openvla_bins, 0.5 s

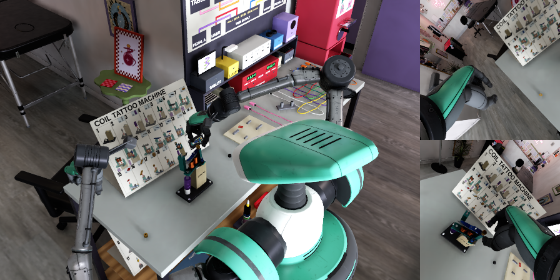R -41 4 1300, -2 77 64, -86 -34 38, 16, tips 15 25 125, 15 69 125, 6 44 74, -10 41 66, -21 39 60. L -309 126 1016, 0 77 64, 61 51 -61, 10, tips 15 -30 124, 15 -66 126, 7 -44 74, -10 -40 66, -21 -39 60. Base. Camera 1950, 0 -76 -65

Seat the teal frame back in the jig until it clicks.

128 131 131 128 128 128 44 128 128 128 128 128 128 128 128 128 128 128 128 128 128 128 128 128 128 128 128 128 28 128 128 128 128 128 128 128 128 128 128 128 128 128 128 128 128 128 128
